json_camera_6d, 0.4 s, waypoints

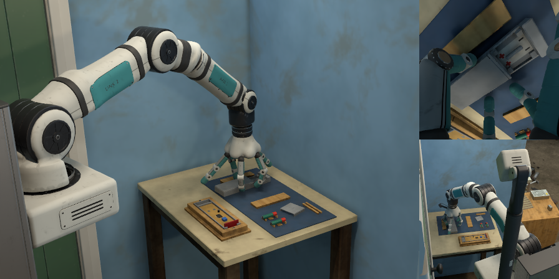R 100 123 1886, 4 93 37, 46 31 -83, 67, tips 0 -42 147, 113 -37 129, 24 34 147, -24 34 146, -113 -36 129. Camera 828, -4 -93 -36
{"arm": {"position": [0.100, 0.123, 1.886], "rotation": [0.887, -0.204, 0.413, 0.459, 0.307, -0.834], "gripper": 0.067, "thumb": [0.000, -0.042, 0.147], "index": [0.113, -0.037, 0.129], "middle": [0.024, 0.034, 0.147], "ring": [-0.024, 0.034, 0.146], "little": [-0.113, -0.036, 0.129]}}

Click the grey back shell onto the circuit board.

{"arm": {"position": [0.105, 0.127, 1.878], "rotation": [0.888, -0.204, 0.413, 0.459, 0.306, -0.834], "gripper": 0.067, "thumb": [0.000, -0.042, 0.147], "index": [0.113, -0.037, 0.129], "middle": [0.024, 0.034, 0.146], "ring": [-0.024, 0.034, 0.146], "little": [-0.113, -0.037, 0.129]}}
